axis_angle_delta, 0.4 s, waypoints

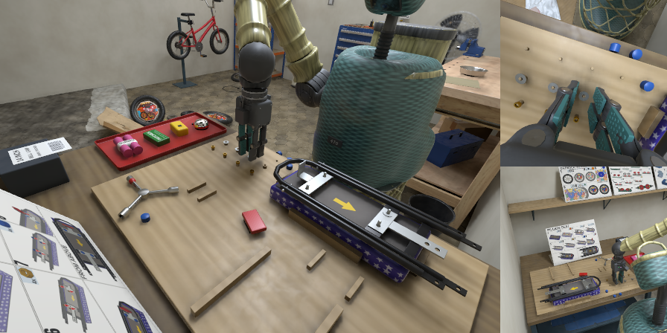R 563 -41 47, 0 0 -100, -8 100 0, 28. Camera 978 428 415, -55 -62 -56, -77 64 5

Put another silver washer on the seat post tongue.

position: 0.0 0.0 -0.8; rotation: 0.41 -0.67 0.61 0.1
